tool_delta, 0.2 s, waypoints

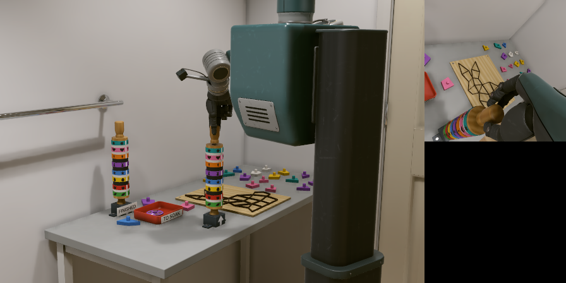R 8 257 1594, 0 100 0, 8 0 100, 22, tips 14 28 124, 24 64 125, 5 65 125, -10 42 56, -22 41 51. Base. Camera 557, 0 18 98, 100 0 0

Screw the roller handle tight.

R500502499500499560485t502517495i498492498m500494498r500501499l501499501
